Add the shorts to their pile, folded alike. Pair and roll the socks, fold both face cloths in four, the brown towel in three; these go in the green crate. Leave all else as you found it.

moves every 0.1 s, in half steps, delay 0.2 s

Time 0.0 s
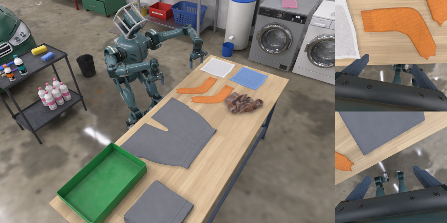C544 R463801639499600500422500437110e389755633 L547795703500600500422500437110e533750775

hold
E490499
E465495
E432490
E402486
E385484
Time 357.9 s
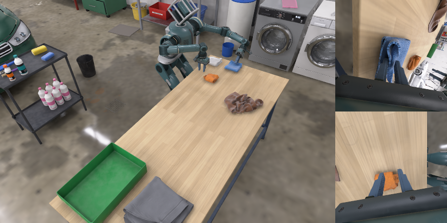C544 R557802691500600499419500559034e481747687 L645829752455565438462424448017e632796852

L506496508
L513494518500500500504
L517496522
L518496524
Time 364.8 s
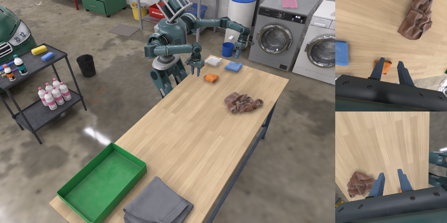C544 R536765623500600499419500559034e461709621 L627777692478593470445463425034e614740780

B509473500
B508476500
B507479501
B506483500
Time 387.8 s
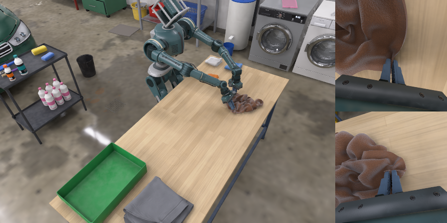C544 R611834606544584467440500420007e521751622 L622835650505600496441507580006e590761719

L500508500
hold
hold
hold
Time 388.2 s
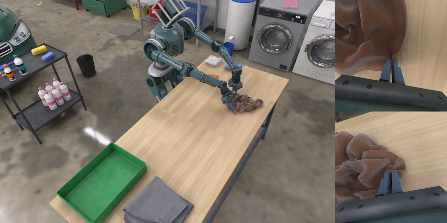C544 R611834606544584467440500420007e521751622 L622835650505600496441507580006e590761719

L498506501
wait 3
L500508500
hold
hold
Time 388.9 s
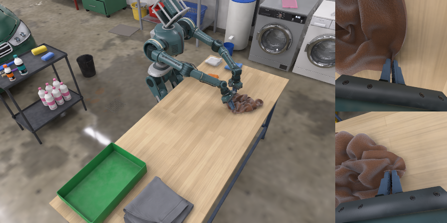C544 R611834606544584467440500420007e521751622 L622835650505600496441507580006e590761719

hold
L498506501
hold
hold
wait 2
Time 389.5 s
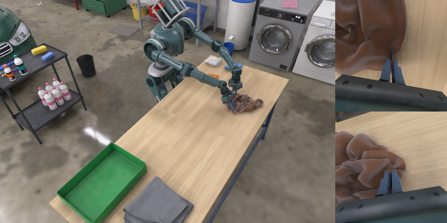C544 R611834606544584467440500420007e521751622 L622835650505600496441507580006e590761719

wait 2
R498502501 L498502501502500499500
R498496501501502502500 L498496501
R497492500501504502500 L498492501500498500500
R497486500501504502500 L497486502499496498500
R496482501501504502500 L497482502499496498495
R494480502501506502500 L498480504
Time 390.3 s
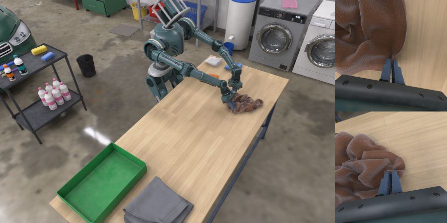C544 R610833606543584467439500421006e521750622 L622834651506600496440507580005e591760720

R491480502503508500500 L497478502499498498500
R491478502506512501500 L495476504499496498500
R490474500510518503500 L494474502498494497500
R487474502514524502500 L495474504498494497500
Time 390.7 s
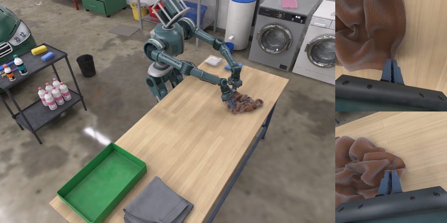C544 R609829606541585466436500423006e520746621 L621830651507600495438508578003e594759723

R484472502516528501500 L494474505496494498500
R480470503516528501500 L491472504495494496500
R477470502516528501500 L490470503495494496500
R477470502516528501500 L490470503498492497500
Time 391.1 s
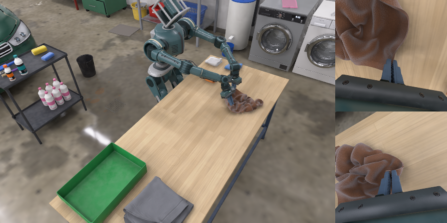C544 R606823607534588468424506436006e519742619 L620824652509599494435511575003e597756727

R475472504516526501500 L490472503498492497500
R474470502514526499500 L490472503496494495500
R472470503513524500500 L490472503495494496500e511478514
R472472503513522500500 L490474503496494498500e508482511
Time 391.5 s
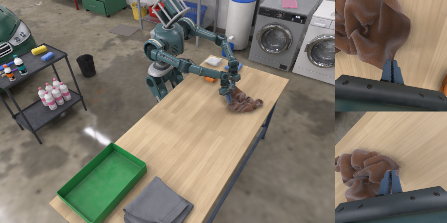C544 R601817607527592472412512454006e516738616 L618818653513599491432515572003e599753731

R474476505513520500500 L491476504499496498500
R477476502511518502500 L491478502499496498500
R480480503508516501500 L491482502498496497500
R482482503507514500500 L494484502498496497500
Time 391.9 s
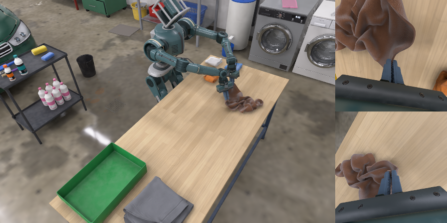C544 R595810608523595477405516473006e511732611 L615811653516598489429519568003e601749734

R490490503506508501500
hold
hold
hold
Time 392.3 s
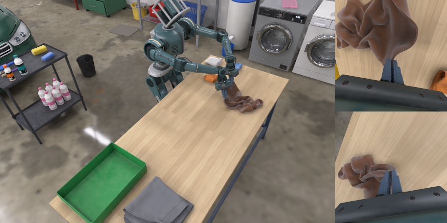C544 R592807608520596479403517481006e509731610 L614809654517598488428521566003e601748735

L498500501
hold
R500500500 L500500500
hold
